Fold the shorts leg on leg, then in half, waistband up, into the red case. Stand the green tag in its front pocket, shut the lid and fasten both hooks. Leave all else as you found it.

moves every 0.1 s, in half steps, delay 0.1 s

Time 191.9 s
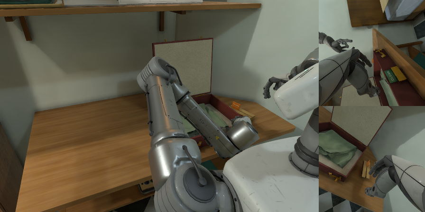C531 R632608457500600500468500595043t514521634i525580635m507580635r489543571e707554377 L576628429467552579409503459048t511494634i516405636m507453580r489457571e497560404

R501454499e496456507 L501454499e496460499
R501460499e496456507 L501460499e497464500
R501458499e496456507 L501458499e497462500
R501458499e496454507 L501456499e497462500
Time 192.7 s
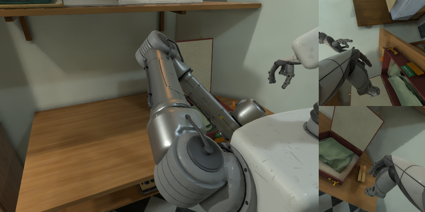C531 R632589457500600500468500595043t514521634i525580635m507580635r489543571e707535377 L576609429467552579409503459048t511494634i516405636m507453580r489457571e497541404

L500498500
hold
hold
hold
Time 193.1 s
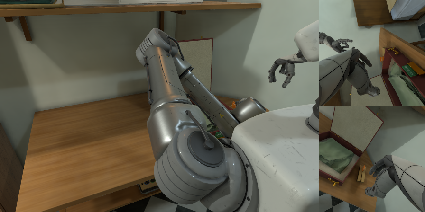C531 R632589457500600500468500595043t514521634i525580635m507580635r489543571e707533377 L576609429467552579409503459048t511494634i516405636m507453580r489457571e497540404

L490496502500498494500
L477492511499496489500
L461490517497494482500
L450486523496492478500
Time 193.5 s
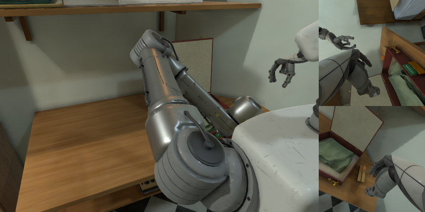C531 R632589457500600500468500595043t514521634i525580635m507580635r489543571e707534377 L572608431468555578410508457048t511494634i516405636m507453580r489457571e492541404

L442484526497490473500t500499500e403518473
L439482529495490469500
L438480531497490468500
L438480531497490468500
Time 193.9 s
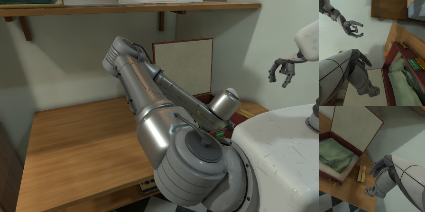C531 R632589457500600500468500595043t514521634i525580635m507580635r489543571e707533377 L559605437476564573417526450048t511493634i516405636m507453580r489457571e472545398

L438482531497490468500e409526449
L439482529497490468500e419524447
L442484529495490469500i500501500
L444484530495490469500
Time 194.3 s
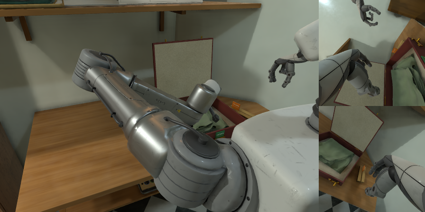C531 R632588457500600500468500595043t514521634i525580635m507580635r489543571e707533377 L544601444488572569432544442047t511493634i516405636m507453580r489457571e449552385

L445484532497490468500
L447484530497490468500
L448484529497490468500e456524453
L449484530498488469500
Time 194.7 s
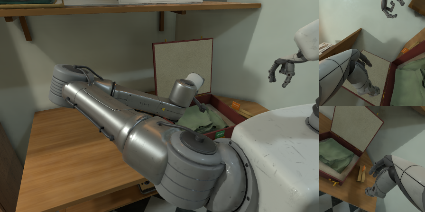C531 R632589457500600500468500595043t514521634i525580635m507580635r489543571e707533377 L534598450500575566447556436047t511493634i516406636m507453580r489457571e439557376

L452484530495490469500t500499500
L455484530495490469500
L454484528497490468500t500496500i500504500m500500499r500500499
L456486528497490468500t500499500i500501500m499500500r500500501
